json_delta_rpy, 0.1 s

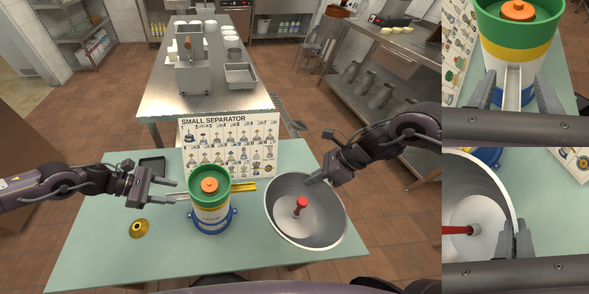R 388 -304 237, 7 46 -88, 81 -55 -22, 3. L 399 121 214, 0 -86 -50, -100 0 0, 48. Base. Camera 132 -8 718, 66 -6 -75, -9 -100 0

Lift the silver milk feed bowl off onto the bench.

{"right": {"position": {"x": 3.1, "y": -9.3, "z": -18.5}, "grip": 0.00}, "left": {"position": {"x": 0.1, "y": -0.3, "z": 0.0}}}
